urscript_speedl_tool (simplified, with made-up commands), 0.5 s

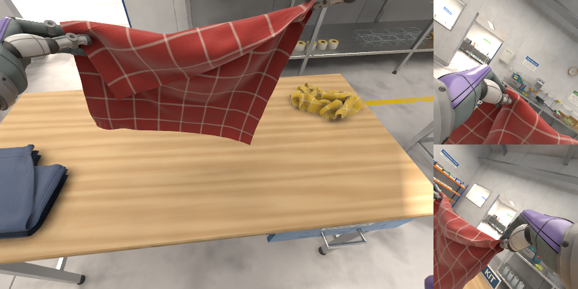R 163 116 393, -46 73 51, -49 -69 54, 0, tips 16 43 124, 22 55 126, 6 47 123, -12 47 122. L -232 162 355, 71 23 66, 61 26 -75, 0, tips 15 -42 126, 22 -53 126, 5 -48 124, -13 -47 122. Base. Head -5 52. Camera 1383, 0 79 62, 100 0 0

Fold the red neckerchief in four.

right: speedl(in_tool([0.034, -0.029, -0.012, 0.06, 0.04, -0.04]), a=5)
right: rq_move(255)
right: set_thumb([0.000, 0.000, 0.000])
right: set_index([0.000, 0.000, 0.000])
right: set_middle([0.000, 0.000, 0.000])
right: set_ring([0.000, 0.000, 0.000])
left: speedl(in_tool([-0.072, 0.059, -0.008, 0.00, -0.06, 0.10]), a=5)
left: rq_move(255)
left: set_thumb([0.000, 0.000, 0.000])
left: set_index([0.000, 0.000, 0.000])
left: set_middle([0.000, 0.000, 0.000])
left: set_ring([0.000, 0.000, 0.000])
set_base([0.000, 0.000, 0.000])
set_head([0.00, 0.00])
